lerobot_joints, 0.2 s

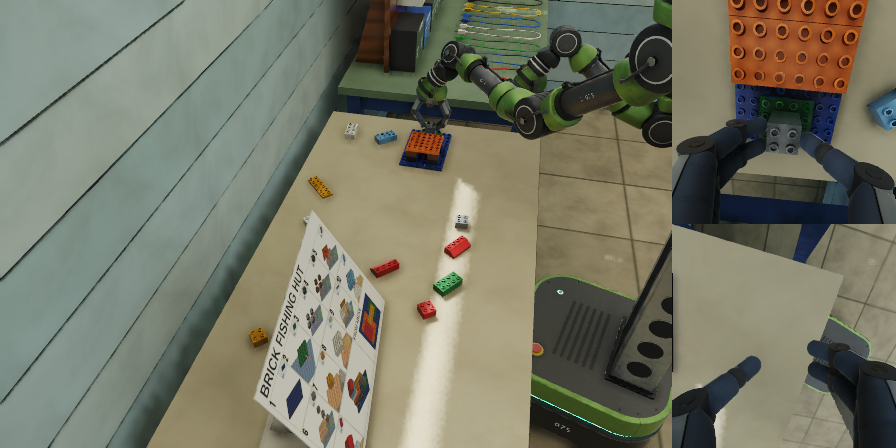R joints -7 -10 138 18 -92 157, 402 -149 862, 0 0 -100, -81 -59 0, 45, tips 0 -31 145, 12 31 146, -12 31 146. L joints -33 40 57 -28 -72 -130, 657 -92 795, -5 0 -100, 97 25 -5, 30, tips 0 23 144, 12 -24 146, -12 -24 146. Torso joints 539. Base. Camera 88 1280 1724, 42 -61 -67, -84 -54 -4
{"right_j1.pos": -6.7, "right_j2.pos": -10.1, "right_j3.pos": 138.1, "right_j4.pos": 18.3, "right_j5.pos": -91.7, "right_j6.pos": 157.4, "right_grip.pos": 36, "right_thumb_x.pos": 0.0, "right_thumb_y.pos": -31.3, "right_thumb_z.pos": 145.0, "right_index_x.pos": 11.5, "right_index_y.pos": 30.8, "right_index_z.pos": 146.3, "right_middle_x.pos": -11.5, "right_middle_y.pos": 30.6, "right_middle_z.pos": 146.1, "left_j1.pos": -32.5, "left_j2.pos": 39.9, "left_j3.pos": 57.3, "left_j4.pos": -28.3, "left_j5.pos": -72.2, "left_j6.pos": -130.2, "left_grip.pos": 24, "left_thumb_x.pos": 0.0, "left_thumb_y.pos": 23.0, "left_thumb_z.pos": 143.6, "left_index_x.pos": 11.5, "left_index_y.pos": -24.0, "left_index_z.pos": 146.1, "left_middle_x.pos": -11.5, "left_middle_y.pos": -24.0, "left_middle_z.pos": 146.3, "t1.pos": 539.4, "forward.pos": 0.0, "left.pos": 0.0, "turn_left.pos": 0.0}

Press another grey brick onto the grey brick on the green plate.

{"right_j1.pos": -6.7, "right_j2.pos": -10.2, "right_j3.pos": 138.2, "right_j4.pos": 18.2, "right_j5.pos": -91.7, "right_j6.pos": 157.4, "right_grip.pos": 36, "right_thumb_x.pos": 0.0, "right_thumb_y.pos": -30.7, "right_thumb_z.pos": 144.5, "right_index_x.pos": 11.5, "right_index_y.pos": 30.1, "right_index_z.pos": 146.3, "right_middle_x.pos": -11.5, "right_middle_y.pos": 30.2, "right_middle_z.pos": 146.0, "left_j1.pos": -32.5, "left_j2.pos": 39.0, "left_j3.pos": 61.6, "left_j4.pos": -27.8, "left_j5.pos": -75.2, "left_j6.pos": -132.0, "left_grip.pos": 32, "left_thumb_x.pos": 0.0, "left_thumb_y.pos": 29.0, "left_thumb_z.pos": 144.6, "left_index_x.pos": 11.5, "left_index_y.pos": -30.1, "left_index_z.pos": 146.1, "left_middle_x.pos": -11.5, "left_middle_y.pos": -31.0, "left_middle_z.pos": 146.3, "t1.pos": 539.7, "forward.pos": 0.0, "left.pos": 0.0, "turn_left.pos": 0.0}
